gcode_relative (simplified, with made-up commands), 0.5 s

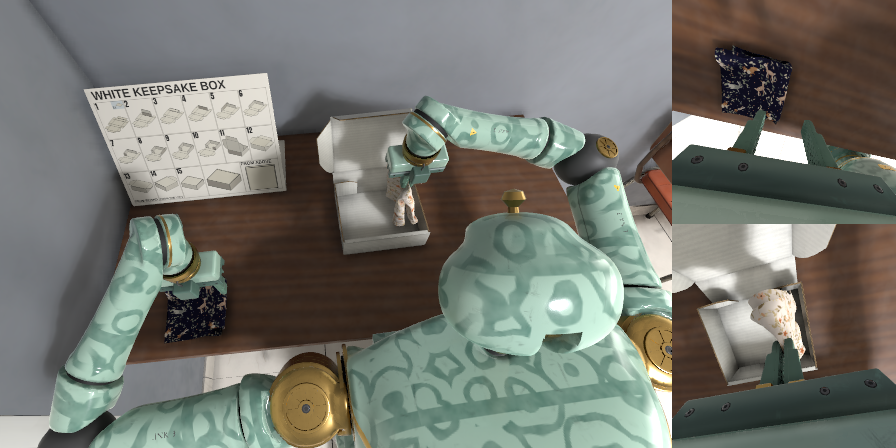R 544 -7 154, 17 -1 -98, 0 -100 1, 3. L 360 436 125, 0 0 -100, 0 -100 0, 50. Base. Camera 108 195 764, 50 -4 -87, -13 -99 -2

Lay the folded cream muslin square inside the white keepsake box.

T1 G91 G1 X0.0 Y19.4 Z-37.7 A-2.1 B0.0 C-0.5 S3.0
